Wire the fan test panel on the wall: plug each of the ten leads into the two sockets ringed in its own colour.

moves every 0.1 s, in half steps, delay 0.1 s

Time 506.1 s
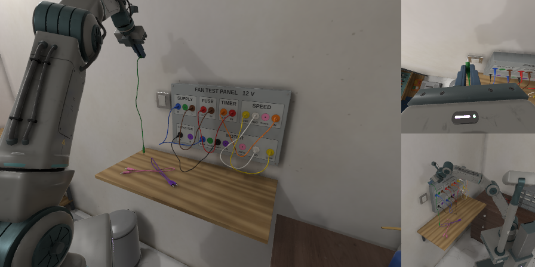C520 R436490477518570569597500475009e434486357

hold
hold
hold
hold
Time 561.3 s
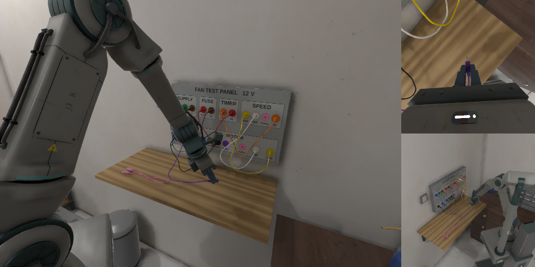C520 R514597396542589519540501408010e456480337

R480466518510440491500
R490466531511442489500
R500470545512440485500
R517474571511450487500
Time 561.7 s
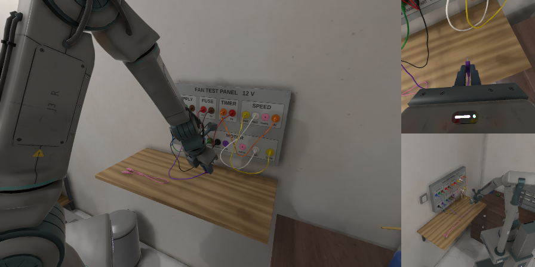C520 R510589400533584542576503435010e459477324

R534484595508468490500e571530517
R545492610504484495500e564540551
R549498618e558546566
R550500608e554550564
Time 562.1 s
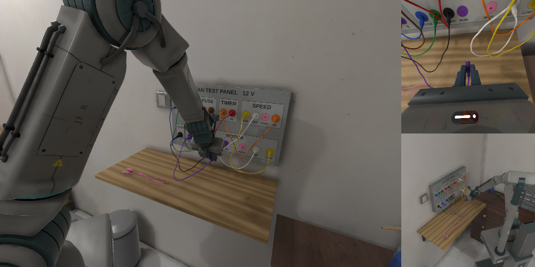C520 R516586418526580554590500457010e473483325

R548500596e548550559
R534500571e532540545
R518500541e516524525
R507500516e505508510
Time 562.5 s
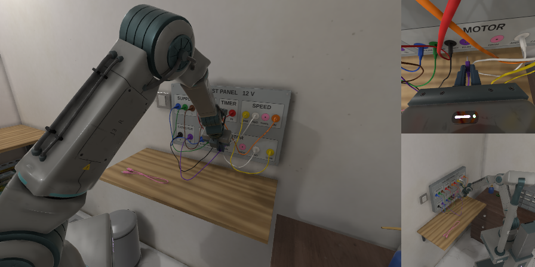C520 R526586438526580554590500457010e484493337

Re501502503
hold
hold
hold
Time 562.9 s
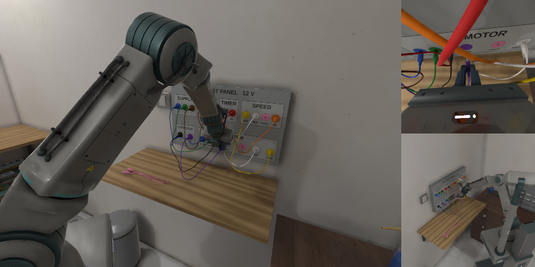C520 R527586440526579555590499457010e484494338

R499498502
R500496504
R504496512
R506496517500502500500
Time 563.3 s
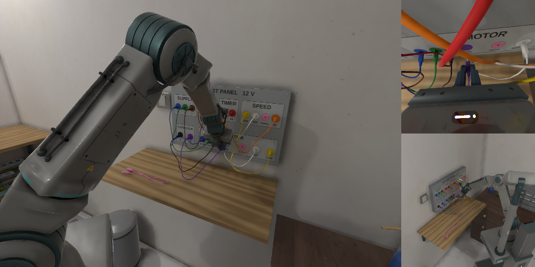C520 R527586441526579555590499457010e484494338

R507498520
R508498518
R511500517
R510500519
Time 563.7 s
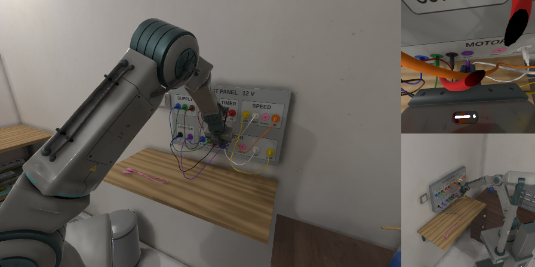C520 R528585444527580554590499456010e485496341

R509500521
R509500521
R510500523
R512500524
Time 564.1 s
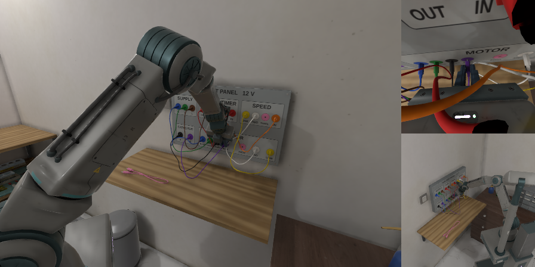C520 R530585448527580554590499456010e487499343

R512500524
R512500524
hold
R511500521
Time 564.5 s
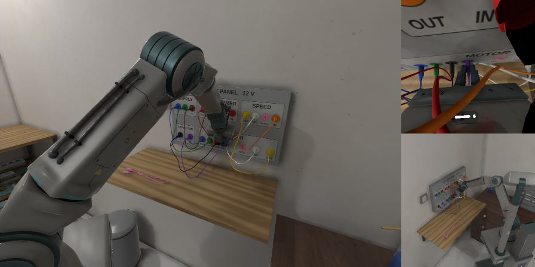C520 R531585449526581552590499456010e488501344

R507500516
R503500508
R501500503
R500500500
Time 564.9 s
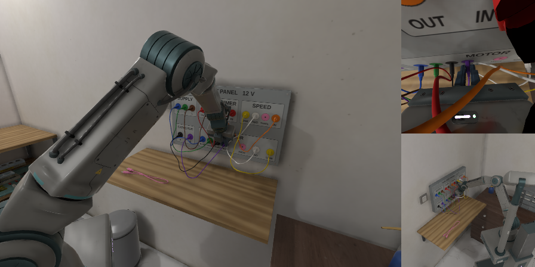C520 R531585449526581553590499456010e488500344

R498500499
hold
R501500498
hold
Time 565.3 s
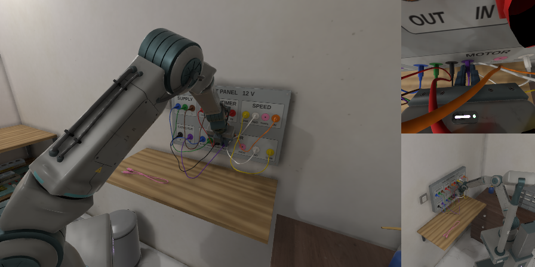C520 R531585449527580554590499456010e487499344

hold
R499498497
R498498495
hold
hold
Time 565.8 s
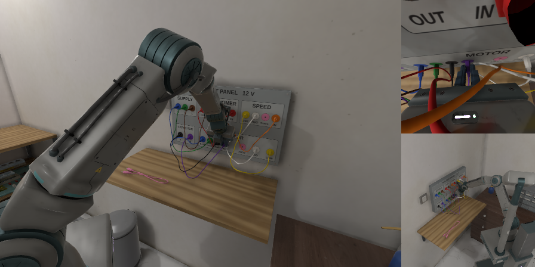C520 R531585449527579554590499456010e487499343

R498498495500500500516
hold
hold
hold
R500500500
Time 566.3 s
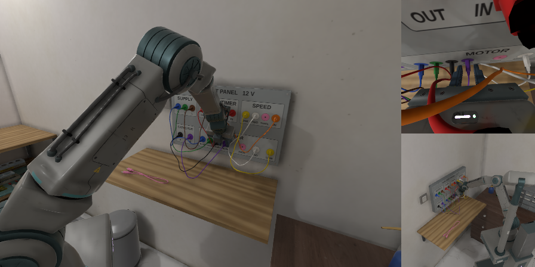C520 R530585448527579554590499456026e487498343

R495496492
R489490479
R475480447
R461478418
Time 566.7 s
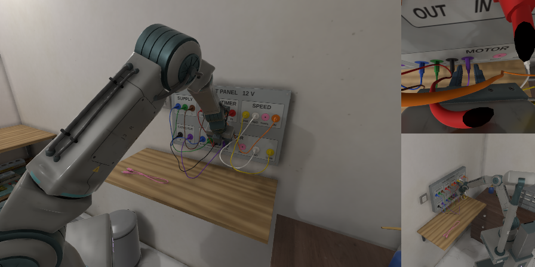C520 R529584446527579555590499456026e486497342

R451480395
R445490386
R442498383497498501500
R436502389497494501500
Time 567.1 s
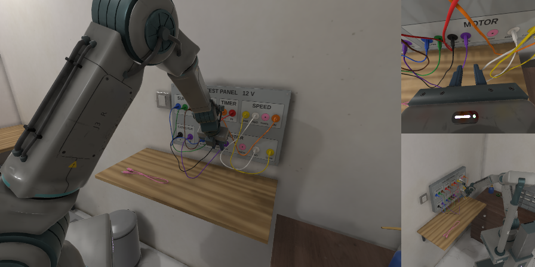C520 R520580426527579555590499456026e475485328

R425508411494484500500
R414516439491474501500
R400524482487462501500
R388532518487454501500
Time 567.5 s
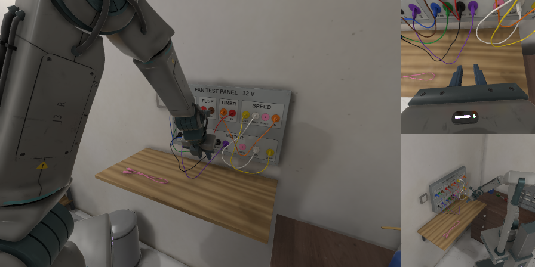C520 R505582408522581554594498465026e467478314

R376538542487448501500e550524526
R370540548489446502500e557532541
R370538548490444503500e554536553
R368540547492444503500
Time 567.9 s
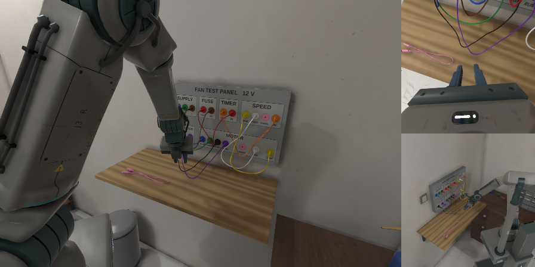C520 R480589414503586551600497500026e474482318

R368540547496444505500
R370540546498446506500
R371538544502446507500
R369538544504446506500
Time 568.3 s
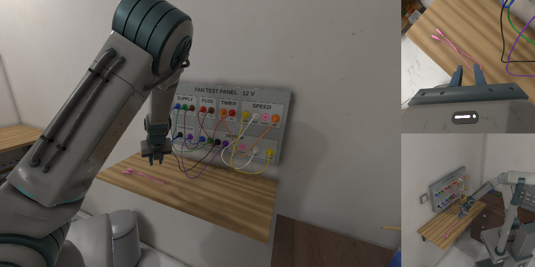C520 R453598424481588544592500539026e484491333

R371538544506446507500
R376536542508446507500
R391532537509450510500
R412526532512456509500
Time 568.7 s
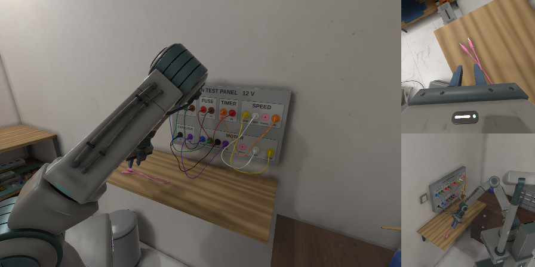C520 R426606434461585535570502572026e490507352

R447522537510468508500
R477520547507480505500
R507518554
R520516553
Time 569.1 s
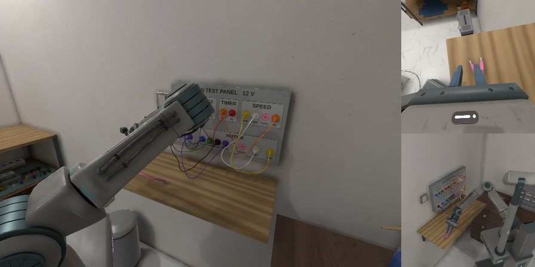C520 R414611442449581529550500587026e494525364

R518510537
R509504516500500500500
R503498503e504508500
R502498501
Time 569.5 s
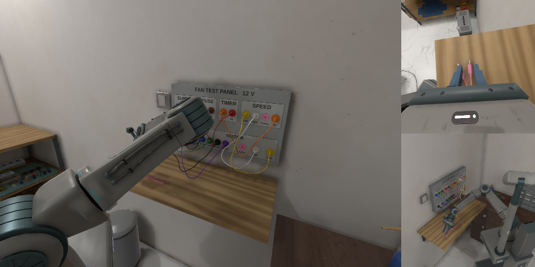C520 R417613450448581529549500587026e495532368

hold
hold
R500502500502498501495
R504508501
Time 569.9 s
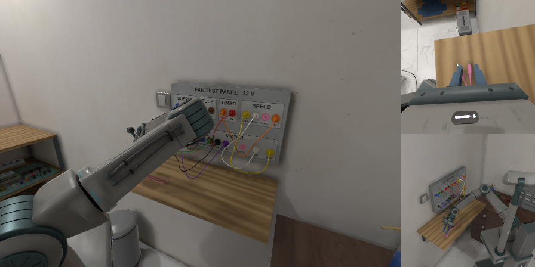C520 R417613450449581529549500587026e495533367

R507518503499498502500
R507526503499498502500
R504530501
R502530501
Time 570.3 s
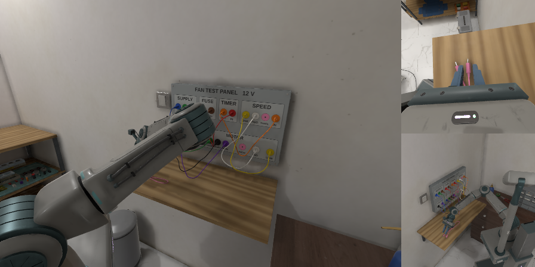C520 R418616450447580528547500588021e497537368

R500522500
R501512498
R499506497
hold
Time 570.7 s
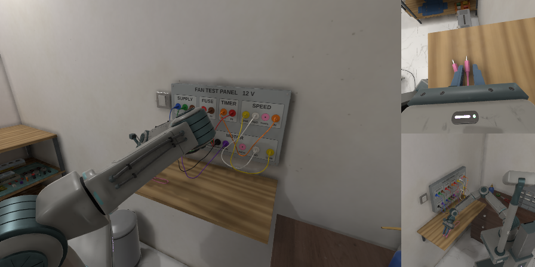C520 R418621450447580528547500588021e497539369

R500500500
R502500501500498500479
hold
R500500500500500500500
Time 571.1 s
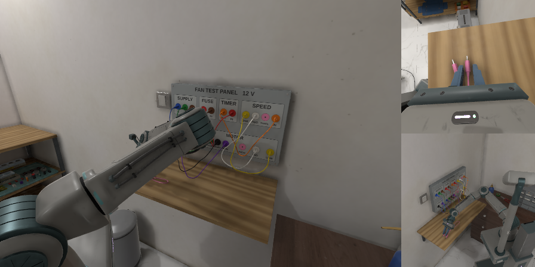C520 R418621450447580528547500588019e497540369

hold
hold
hold
R500490500
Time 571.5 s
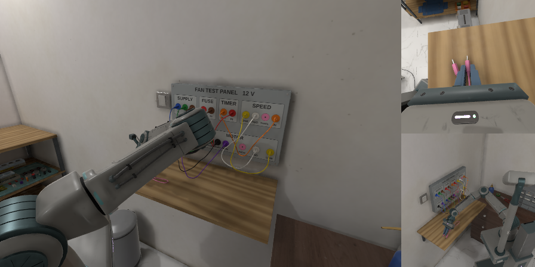C520 R418621450447580528547500588010e497540369

R498478495
R489464479
R482460459
R482466446500502500500
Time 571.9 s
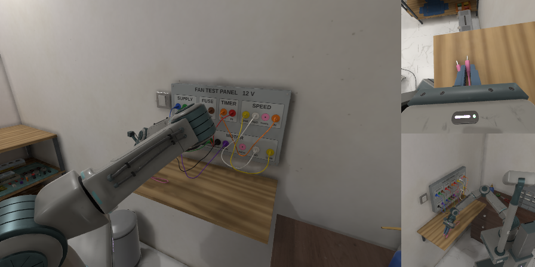C520 R417616448447580528547500588010e497536368

R490476443498508499500
R518482453494516498500
R549484463491524495500e498438454
R583482464490534492500e499428437
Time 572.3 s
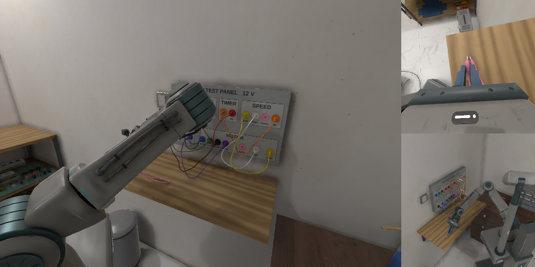C520 R417611437451581531554501584010e496523361

R605476457490542492500
R618472450492546493500
R627470449494548493500
R632470446494548493500
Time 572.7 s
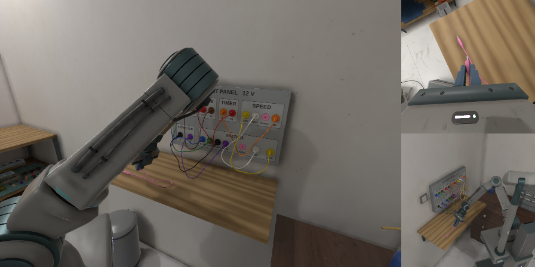C520 R440606428466586538577502564010e495507345

R633470445496548494500
R631470444498548495500
R631470446500548496500
R633470445501548496500
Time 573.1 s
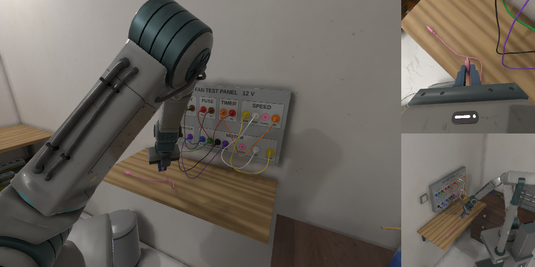C520 R467600416484588545594500534010e490493325

R633470445503548497500
R632470442505550498500
R631468444507550498500
R631470444509548499500
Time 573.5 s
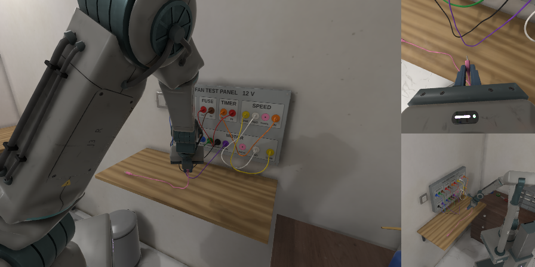C520 R494594404502586551600498499010e484486310

R626472446511546498500
R611474457511542498500
R592478478511536498500
R580486520509528499500
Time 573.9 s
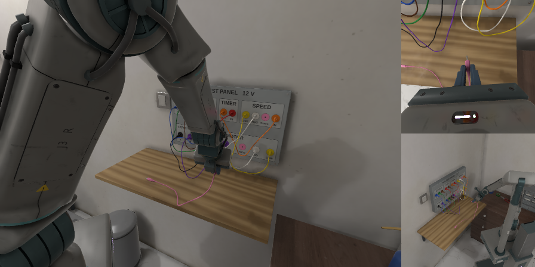C520 R518588394519582554594499467010e480484301

R573492561506518500500
R563496593e543530571
R557500608e550540575
R552500615e551548580
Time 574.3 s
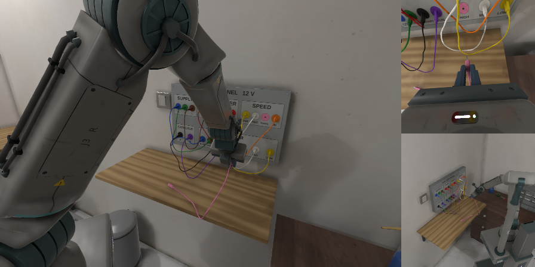C520 R533586407525580554590501457010e484487310

R548502613e545552578
R540502591e535546563
R528500567e525536546
R514498536e513520527
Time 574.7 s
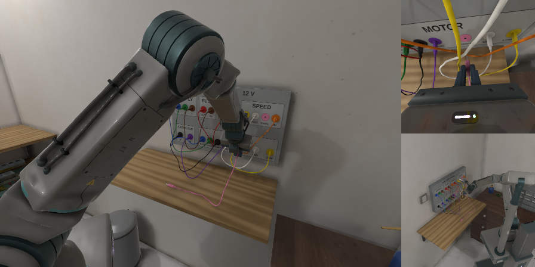C520 R543587428525580554590501457010e494497325

R505500515e505508510
Re499502502
hold
R498500499500502500500
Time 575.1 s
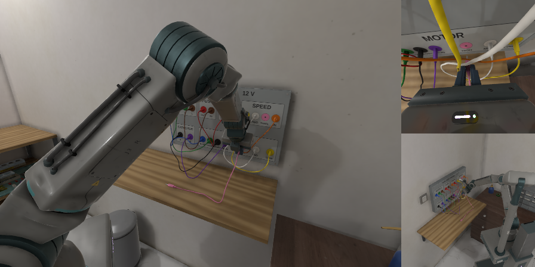C520 R544586431526580555590500457010e496500328

hold
R500498500500500500500
hold
R500500500
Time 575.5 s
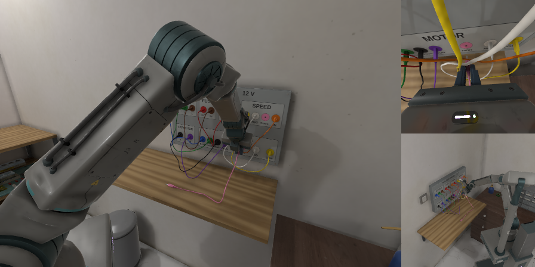C520 R544586431526580554590500457010e495499329

hold
hold
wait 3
R499510502
R502520505
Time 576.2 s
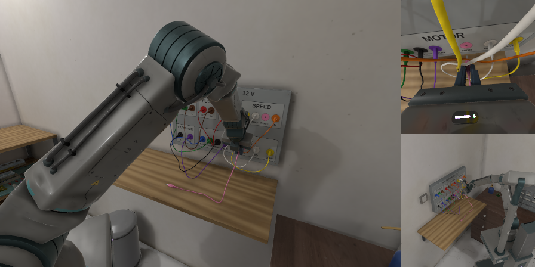C520 R544586431526580554590500457010e495499329

R505530510
R506534513
R506524513
R506508511
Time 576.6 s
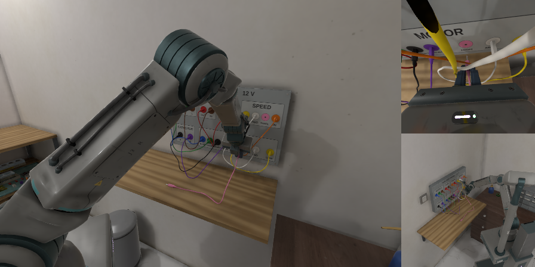C520 R545592433526580555590500457010e497502332

R504488506
R501474503
R500468500
R500472500
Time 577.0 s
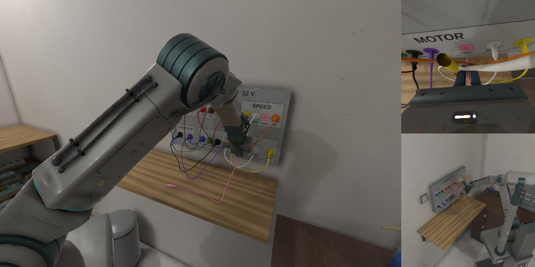C520 R546590434526580554590500457010e497502332

R502484501
R500494500
hold
hold
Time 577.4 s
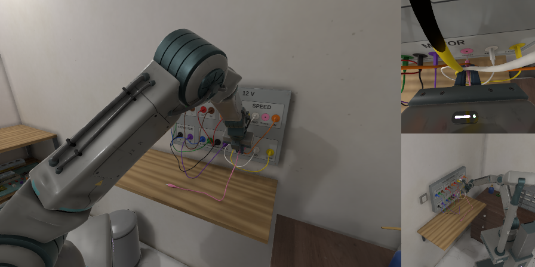C520 R546586434526580554590500457010e497501331

hold
R502498501500502500500
R502494501500504500500
R500492500500504500500
R501494498497504501500
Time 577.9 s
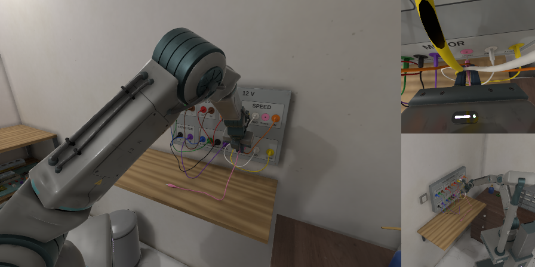C520 R546586435527580554589500455010e496501332

R502496501
R504498506500502500500
R505500510
R506500513
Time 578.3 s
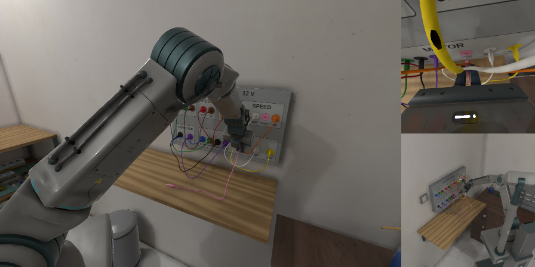C520 R546585435528580553589500454010e495501333

R508500514
R506500513
R506498511
hold
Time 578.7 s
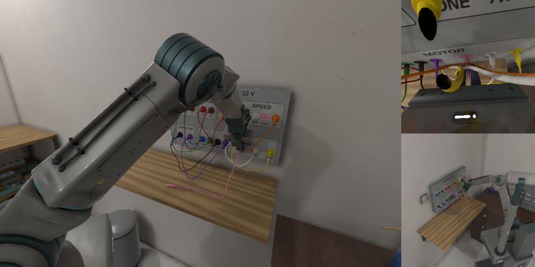C520 R547585437527580553589500454010e496502334

R504498506
hold
hold
R503498508
R506498513
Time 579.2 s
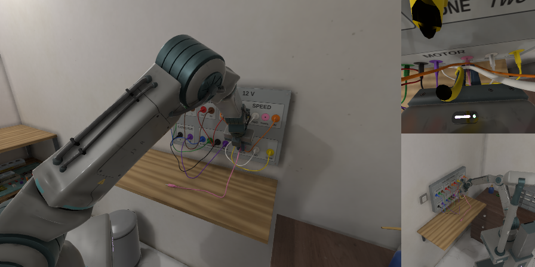C520 R548585438527581553589500454010e496503335

R510500519
R514500525
R515500527
R514500525
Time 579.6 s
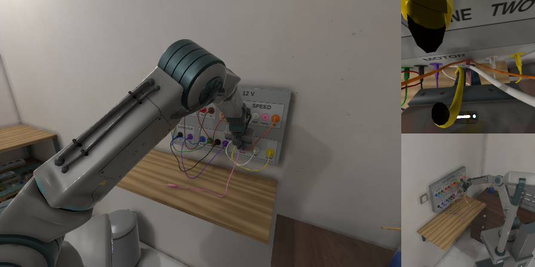C520 R548585440527581552589500454011e497505337

hold
R511500521
R508500514
R504500506
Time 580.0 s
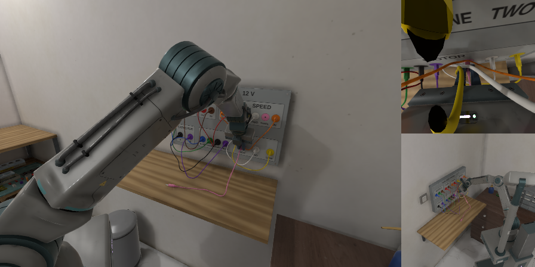C520 R548585440526582551589500454010e497505337

R502500501
R501500498
R499500497
hold
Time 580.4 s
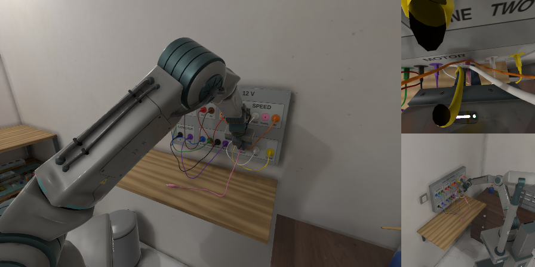C520 R548585440527580553589500454010e497504336

R501500498
hold
R501500498500500500516
hold
hold
